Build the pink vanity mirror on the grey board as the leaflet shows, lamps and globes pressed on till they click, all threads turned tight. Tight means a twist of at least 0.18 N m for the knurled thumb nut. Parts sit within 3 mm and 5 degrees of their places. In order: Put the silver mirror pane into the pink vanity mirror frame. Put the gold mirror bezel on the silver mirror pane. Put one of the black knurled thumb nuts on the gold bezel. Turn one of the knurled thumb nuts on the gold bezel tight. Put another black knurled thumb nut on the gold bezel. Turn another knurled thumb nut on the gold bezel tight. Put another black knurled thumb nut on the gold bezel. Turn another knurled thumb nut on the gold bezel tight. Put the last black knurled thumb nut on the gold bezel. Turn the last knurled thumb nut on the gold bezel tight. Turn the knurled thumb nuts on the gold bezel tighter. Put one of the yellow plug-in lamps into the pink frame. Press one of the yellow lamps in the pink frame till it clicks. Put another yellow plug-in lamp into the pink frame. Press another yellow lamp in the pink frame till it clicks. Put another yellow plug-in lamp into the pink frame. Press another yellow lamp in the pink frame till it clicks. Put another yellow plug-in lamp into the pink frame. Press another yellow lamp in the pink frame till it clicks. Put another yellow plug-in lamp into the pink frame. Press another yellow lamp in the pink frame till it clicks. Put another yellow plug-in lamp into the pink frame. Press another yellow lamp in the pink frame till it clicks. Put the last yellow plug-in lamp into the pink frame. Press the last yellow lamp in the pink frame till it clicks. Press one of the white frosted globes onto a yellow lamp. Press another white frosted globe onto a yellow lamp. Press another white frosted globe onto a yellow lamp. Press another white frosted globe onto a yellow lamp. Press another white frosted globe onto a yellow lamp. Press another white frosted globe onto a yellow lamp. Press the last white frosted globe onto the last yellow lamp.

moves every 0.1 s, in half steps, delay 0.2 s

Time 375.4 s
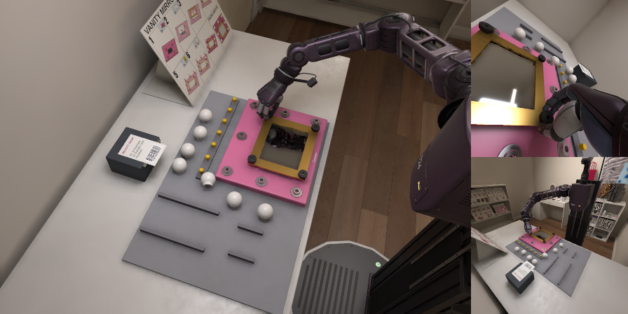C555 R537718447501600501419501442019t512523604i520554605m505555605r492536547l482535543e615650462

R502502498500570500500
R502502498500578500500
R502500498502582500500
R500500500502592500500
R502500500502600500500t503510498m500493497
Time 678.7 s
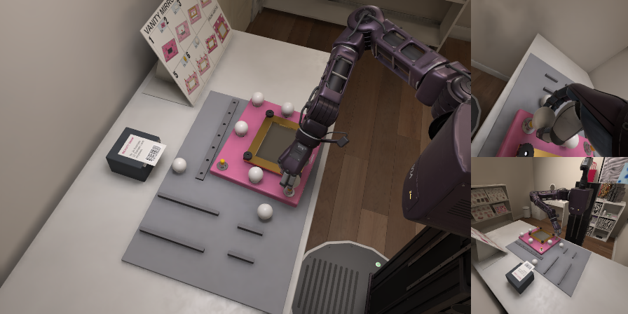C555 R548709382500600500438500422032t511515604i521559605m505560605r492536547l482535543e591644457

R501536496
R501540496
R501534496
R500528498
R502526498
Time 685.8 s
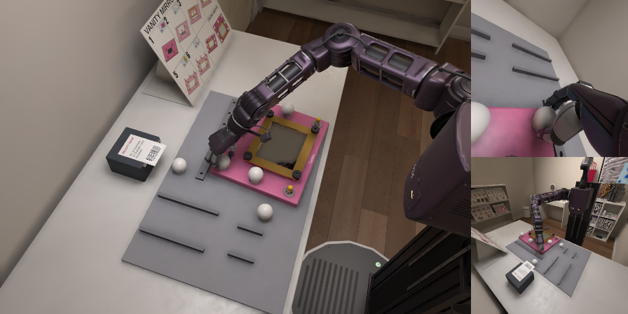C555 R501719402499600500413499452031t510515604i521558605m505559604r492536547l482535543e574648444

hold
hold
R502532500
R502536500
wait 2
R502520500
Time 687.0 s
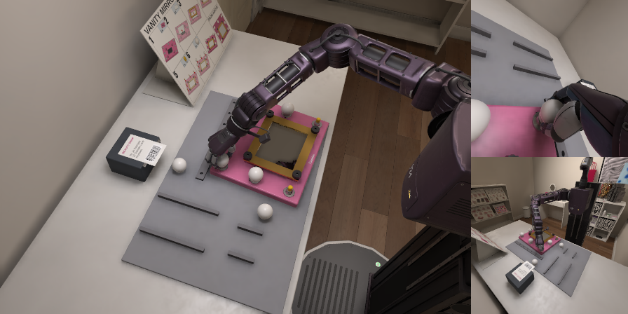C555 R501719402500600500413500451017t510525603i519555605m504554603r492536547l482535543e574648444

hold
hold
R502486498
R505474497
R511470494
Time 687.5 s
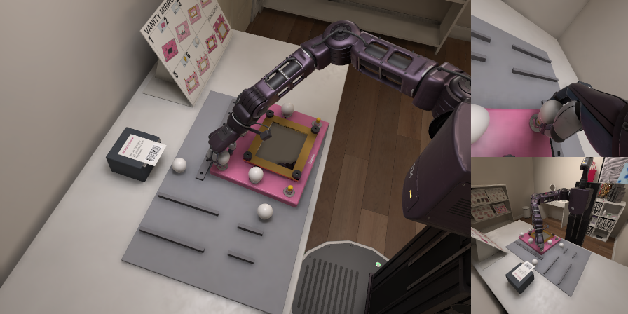C555 R501717402500600500413500451018t510523603i519554605m505553604r492536547l482535543e574647444

R525474488500502500500
R547478478500504500500
R566484472500506500500t503522492i499486495m500491495e530486526
R577488468500506500500t503525491i498484495m500489495e530492524
R580492466500506498500t504528489i498483494m500488494
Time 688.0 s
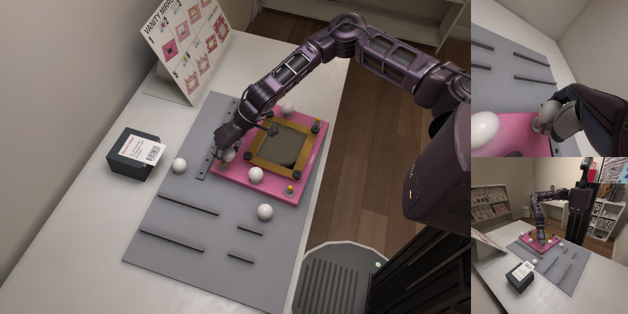C555 R506710400500600500412500453018t510523603i519554605m505553604r492536547l482535543e577643448

R578496466500506498500t504530487i497483493m499487493
R578502466500506500500
R578510466498506500500m499487494
R578514466498504498500
R575520467500504498500
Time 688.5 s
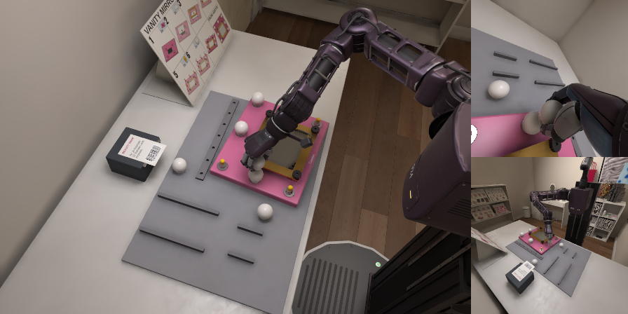C555 R526709392499600500409500458017t508524603i521553605m504552603r492536547l482535543e586644454

R573522469500506500500e512530502
R562518473500506500500e508528499
R546512480
R525508486t507529488
R509504494500500498500t506522492i498487495m500490495
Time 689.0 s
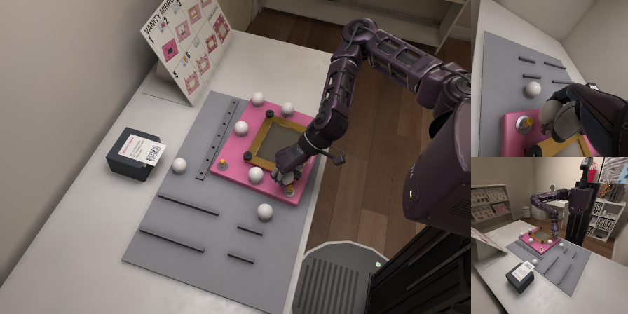C555 R545713384499600500407499463017t508524603i520553605m505553604r492536547l482535543e590652455

Rt506520494i498488496m500491496
hold
Ri497488496
hold
hold
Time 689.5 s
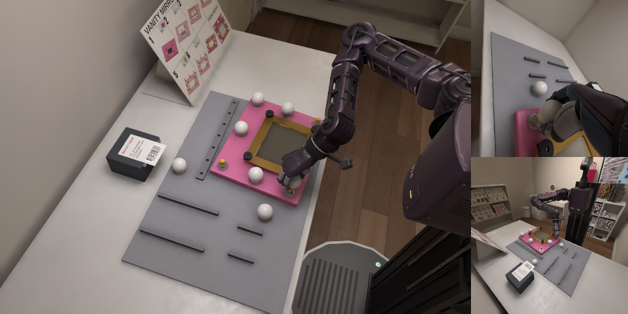C555 R549714383500600500407500463017t510523603i521554605m505552604r492536547l482535543e590654455

R498502498
hold
R500500498
hold
hold
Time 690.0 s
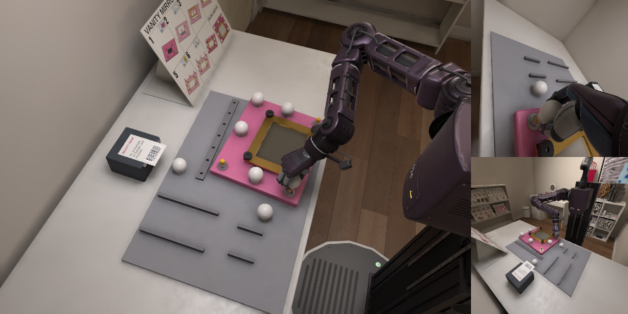C555 R548715383500600500407500463018t510523604i521554605m505552604r492536547l482535543e590655455

R498508498497500506500
R496518497494500509500
R498520498
R500518498
R501518496500500502500
R501516496
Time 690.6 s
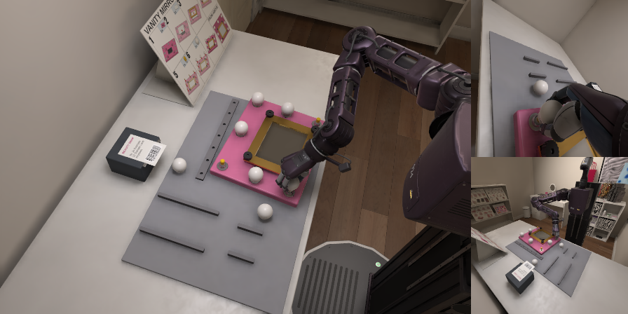C555 R548717383496600497407495463018t510523604i521554605m505552604r492536547l482535543e592658455

R500516498t503521493
R500516498
R500510498
hold
hold
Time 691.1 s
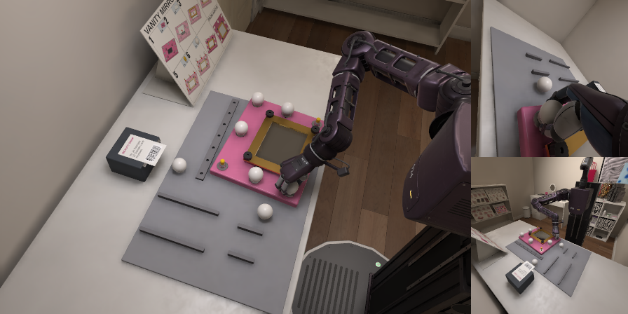C555 R548722383495600497407495463017t510523604i521554605m505552604r492536547l482535543e593661454

Rt502516496i498491498m499493497
Rt501505499i499497499m500497499
Rt500499500i500501500m500501500
Rt500497500i500503500m501503500
hold
hold
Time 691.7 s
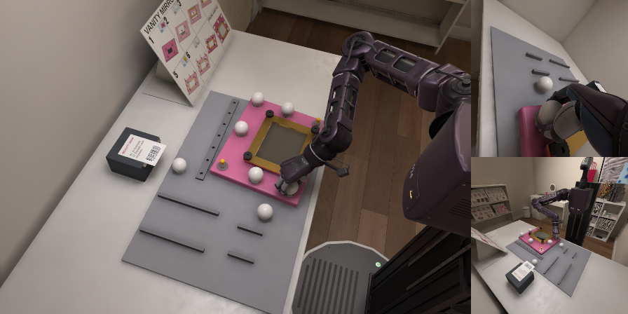C555 R548722383495600497407495463021t510521604i521555605m505553604r492536547l482535543e593661454

Rt500495500i500506500m500506500r500500501l500500501
Rt502495500i500506500m500507501r500499504l500499503
Rr500499503
Rt502498501m500504501r500498505l501498504
Rt501495501i499506500m500507501r500500503l500500503
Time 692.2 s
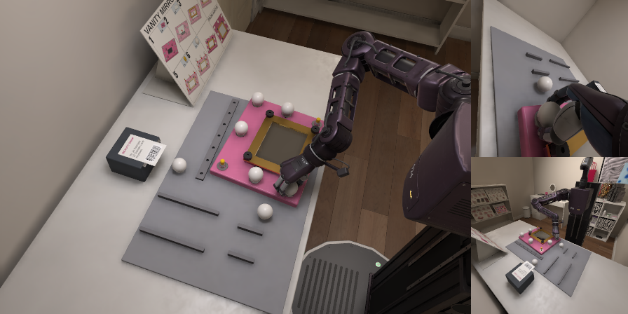C555 R548722383495600497407495463033t511516604i521562605m506561604r492535549l482534545e593661454

Rt501492500i499509500m500509500r500501503
Rt501493500m500508500r500500502l500500501
Ri500504500l500500501
hold
Rr500500501l500500501
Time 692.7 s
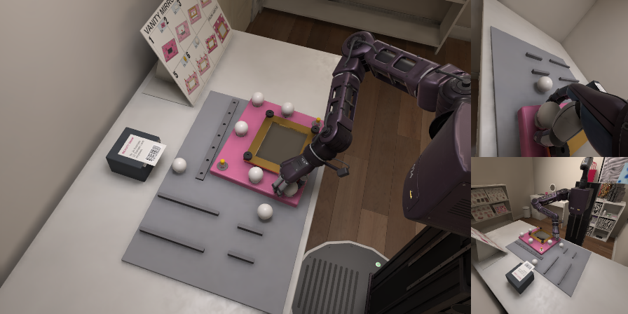C555 R548722383495600497407495463049t512509604i520570605m506570605r492535553l482534548e593661454

Rr500500501
hold
Rr500499501
hold
Rl501499501
R498498498t500499500i500501500m500501500
R499490496503500496500
R499480496503500494500
R497476495503500494500
R499478496503500494500
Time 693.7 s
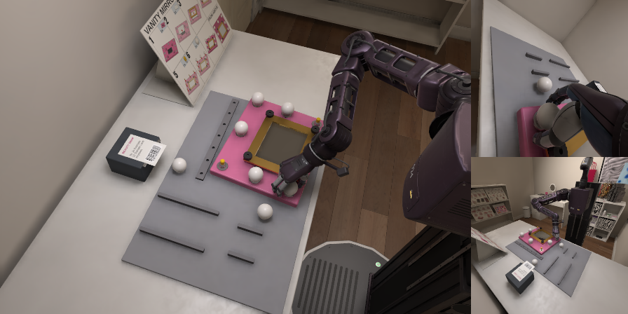C555 R548721382497600498407496463053t513506604i520572605m506572605r492533556l482533550e592661454

R501486496503500496500
hold
hold
Rt500505500i500495500m500495500
hold
Rt500505500i500495500m500495500
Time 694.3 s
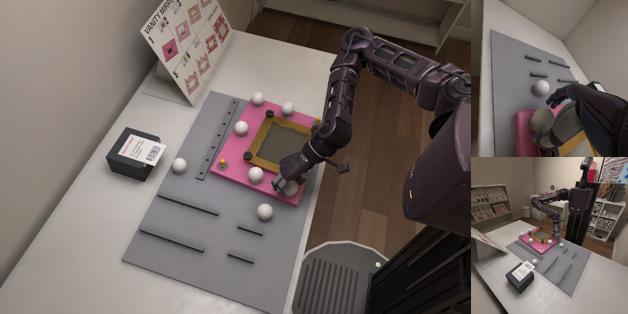C555 R548717382500600500407500463053t513506604i520572605m506572605r492533556l482533550e590657454

Rt500505500i500495500m500495500
Rt500504500i500495500m500495500
Rt500504500i500495500m500495500
Rt500499500i500495500m500495500
Ri500495500m500495500
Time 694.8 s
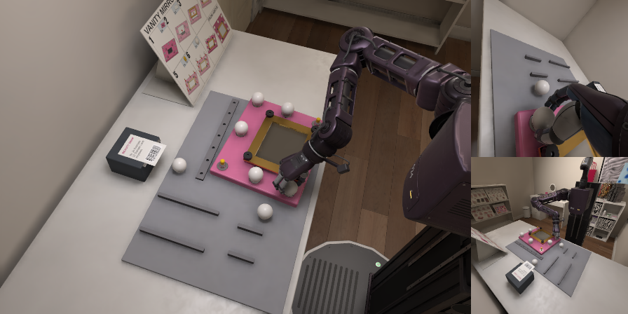C555 R548717382500600500407500463039t513513605i520564605m506564605r492533556l482533550e590657454

Ri500499500m500495500
Ri500501500m500495500
Rt500509499i500497499m500498499
Rt501521497i499490498m499494498r500500498l500500498
Rt501523496i499489498m499492497
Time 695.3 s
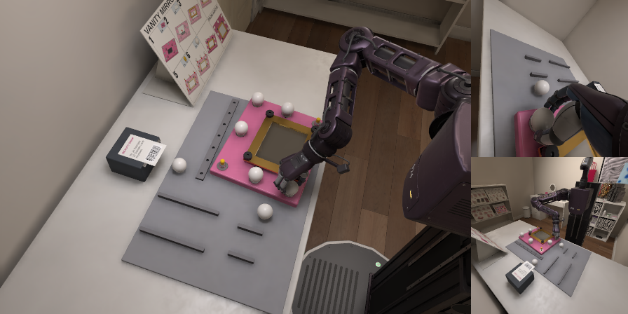C555 R547717382500600500407500463037t513510605i520561605m506559606r492533556l482533550e590657454

Rt502524494i499488497m499489496r500500497l501500498
Rt502524494i498487497l501500498
Rt502526493i498485496m500486495r500500497
Rl500500498
Rm500487495r500500498l500500498
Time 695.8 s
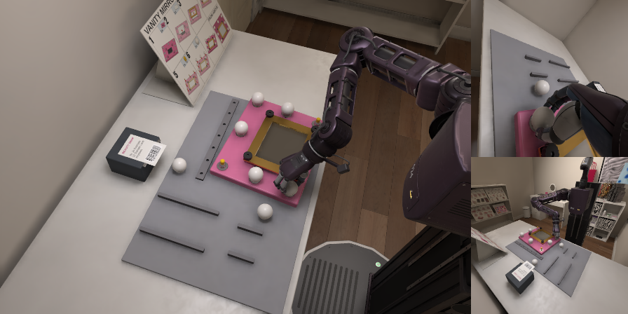C555 R547717382500600500407500463032t513515604i520559605m505559605r492533553l483533547e590657454

R500508498r500500498e496498497
R500514498r500500498l500501498
R500520498t502528492i498485496m500487495r500500498
R500526498t503532490i498484495m500486495r500501498
Rt504535488i498482494m500485494l500501499
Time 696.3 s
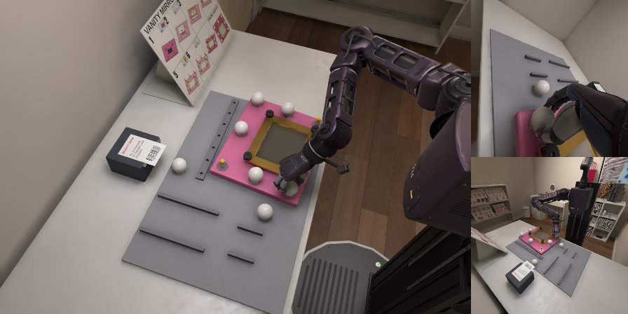C555 R547718382499600500407499463032t512514604i520558605m505558605r492533550l482533545e589657454

Rt504537487m500484494
Rr500501499l500501499
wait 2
R502504500
R502490500r499501499
R500490498
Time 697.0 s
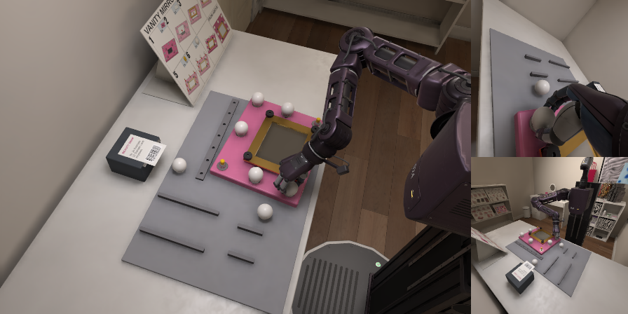C555 R547718382499600500407499463031t512514604i520558605m505558604r492535548l482535543e589657453

Rt504533489i497483495m499485494
Rt503526493i498487496m499488495r500501499
R500498498
R500498498r500501500
R500490498e500488500
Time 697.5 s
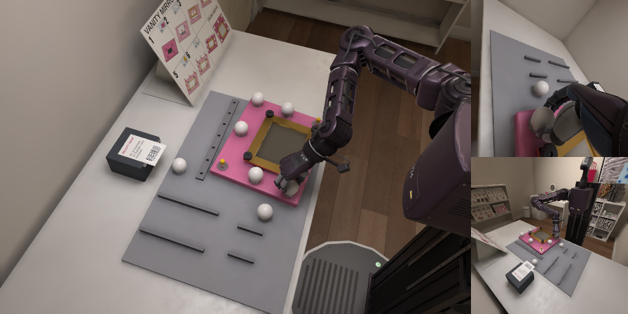C555 R547717382500600500407500463032t512514604i521558605m505558605r491536547l482535543e589656454

R500476498e498474500
R500460498e500462500
R500448498e502454502
R500450498e500454500
R500462498e500462500
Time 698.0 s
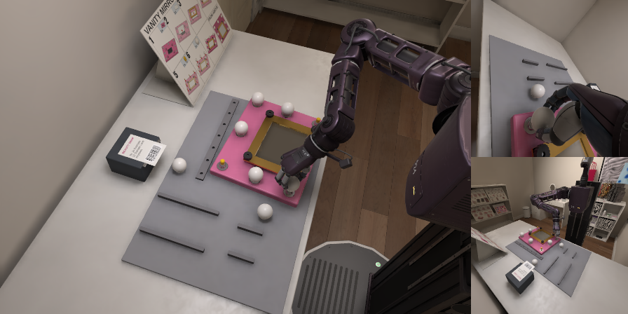C555 R547710382500600500407500463032t512514604i521558605m505558605r491536547l482535543e589651454

R500466498e502466500
R500464498e502464500
R500462498e500462500
R500470498e500468500
Re500480498
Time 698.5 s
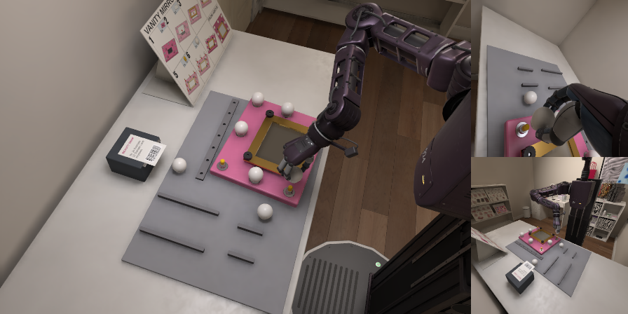C555 R547699382500600500407500463032t512514604i521558605m505558605r491536547l482535543e589640454

hold
R500498498
hold
hold
R501500516500508500500
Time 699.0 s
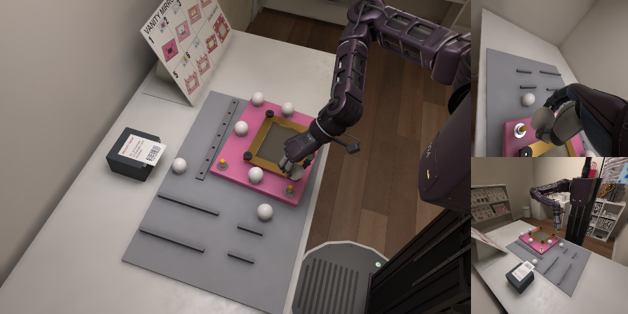C555 R547697382500600500407500463032t512514604i521558605m505558605r491536547l482535543e589636454

R503500541500516500500
R506500566500526500500
R507498585502532500500
R507500593502534500500
R509502593500536500500e573480526
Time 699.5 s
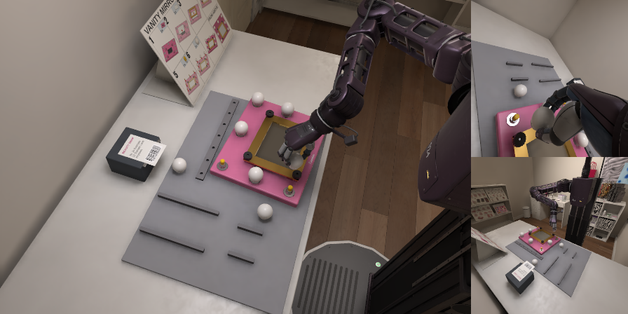C555 R548697393500600499403500477032t512514604i521558605m505558605r491536547l482535543e596635458

R515504592500538500500t504527493i497486496
R524508588502536500500
R539516585502536498500
R550522582502536498500
R557526578500536500500
